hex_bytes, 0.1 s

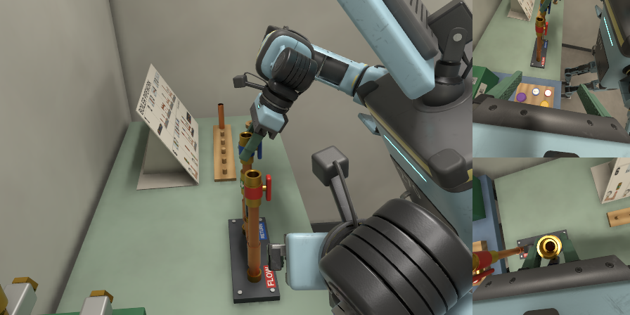R 5 439 755, -50 87 -3, -5 0 100, 35. L 94 330 327, 0 67 75, 100 0 0, 110. Base. Camera 698, -2 52 86, 100 3 0

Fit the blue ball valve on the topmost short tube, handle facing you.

7F17FF819800800800FFF800800800800800800000800800800
